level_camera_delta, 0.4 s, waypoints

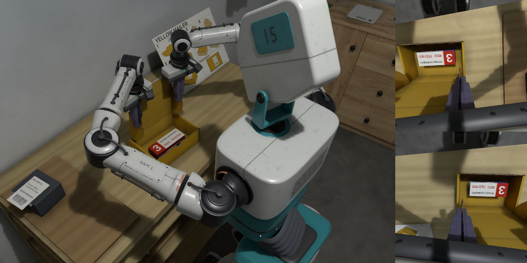R -72 835 1030, -7 100 6, -76 -1 -65, 2. L -215 834 882, -6 100 6, -61 1 -79, 2. Base. Camera 1025, 0 70 71, 100 0 0

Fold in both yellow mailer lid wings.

R526532479525496525498 L523532474524504526498 B500500500
